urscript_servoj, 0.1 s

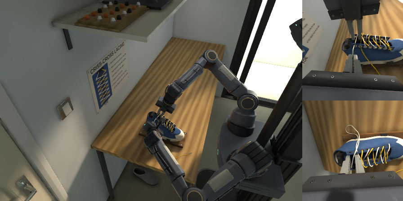R joints 9 54 51 92 -79 68 162, 557 -49 176, 36 -3 -93, -93 8 -36, 13. L joints 47 85 87 90 -61 49 -83, 573 45 179, 23 -85 -46, -83 7 -55, 2. Torso joints 535. Base. Camera 363 818 1047, 21 -73 -65, -96 -28 0
servoj([0.1541, 0.9345, 0.8972, 1.5979, -1.3817, 1.1936, 2.8355]) # right
rq_move(226) # right
servoj([0.8161, 1.4914, 1.5146, 1.5722, -1.0709, 0.8608, -1.4473]) # left
rq_move(250) # left
set_torso([0.535])
set_base([0.000, 0.000, 0.0000])

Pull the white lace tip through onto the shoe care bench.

servoj([0.1574, 0.9329, 0.8972, 1.6008, -1.3809, 1.1929, 2.8347]) # right
servoj([0.8258, 1.3312, 1.5241, 1.5724, -1.0749, 0.9342, -1.3379]) # left
rq_move(248) # left
set_base([0.000, 0.000, 0.0001])
